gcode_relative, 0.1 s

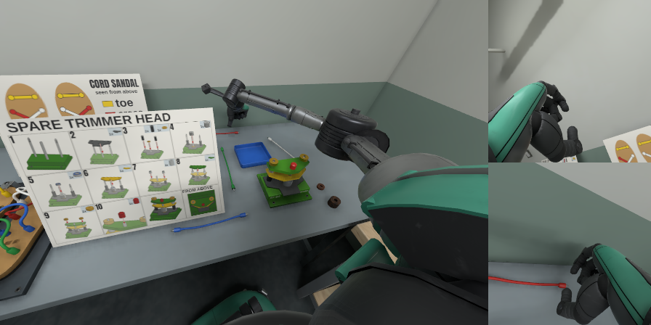R 698 -343 76, 17 4 -98, 70 -71 9, 15, tips 18 26 107, 17 68 108, 6 43 74, -10 40 66, -22 40 59. L 476 231 586, 76 0 -66, -66 0 -76, 15, tips 17 -25 107, 17 -68 108, 7 -43 75, -10 -40 66, -21 -39 60. Base. Head -30 38. Camera 125 -44 456, 60 -40 -70, -50 -86 6

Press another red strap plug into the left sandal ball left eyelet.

T1 G91 G1 X2.0 Y-2.3 Z-11.3 A0.0 B0.0 C0.0 S14.5
T2 G91 G1 X0.0 Y0.0 Z0.0 A0.0 B0.0 C0.0 S15.3
